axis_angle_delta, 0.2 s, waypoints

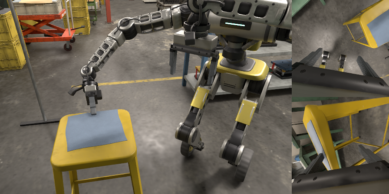R 536 -395 615, 51 61 -61, -39 -47 -79, 110. L 465 -16 885, 0 0 -100, 0 -100 0, 110. Camera 1035 210 1168, -71 -48 -52, -57 82 0

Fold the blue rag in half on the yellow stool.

right position: -2.7 -0.5 -0.3; rotation: 0.19 -0.11 -0.98 5.1
left position: 0.0 0.0 0.0
